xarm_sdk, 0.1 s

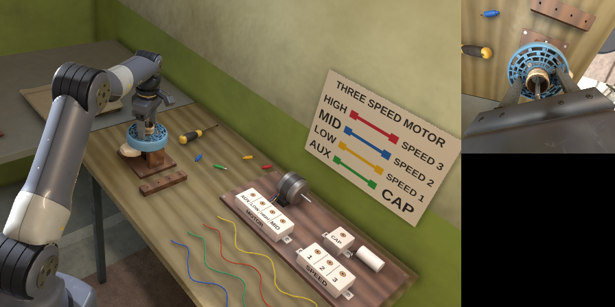R 645 -54 126, 1 -1 -100, -99 10 -2, 71. Base. Camera -387 -394 869, 80 5 -60, 17 -98 14
arm.set_servo_cartesian([645.5, -54.3, 125.8, -179.1, -0.6, -96.0])
arm.set_gripper_position(552)
base.move(0.0, 0.0, 0.0)

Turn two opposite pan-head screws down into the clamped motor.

arm.set_servo_cartesian([646.0, -54.9, 126.0, -179.2, -0.6, -99.0])
arm.set_gripper_position(629)
